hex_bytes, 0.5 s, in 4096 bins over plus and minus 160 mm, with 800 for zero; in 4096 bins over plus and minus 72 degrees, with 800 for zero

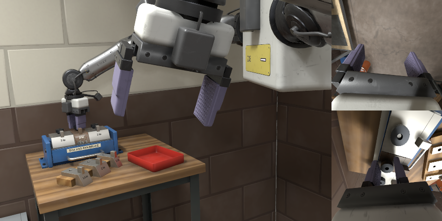R -345 254 1164, 0 100 1, 81 1 -58, 33. L -5 61 361, -29 95 16, 92 23 31, 94. Base. Camera 371, -1 18 98, 100 5 0

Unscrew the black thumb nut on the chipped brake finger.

7FD8037FA7FB7FC9B4C28800800800800800800000800800800
